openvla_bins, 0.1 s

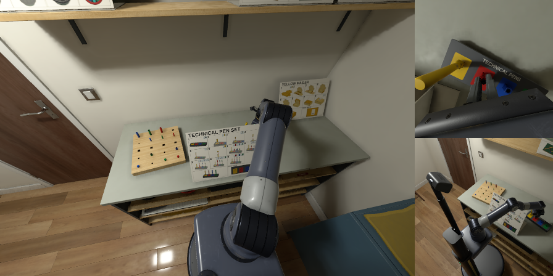R 330 -56 984, -7 60 80, 67 -57 48, 12. Base. Head -9 49. Camera 1598, 0 -65 -76

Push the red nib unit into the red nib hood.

128 129 129 128 128 128 0 128 128 128 128 128
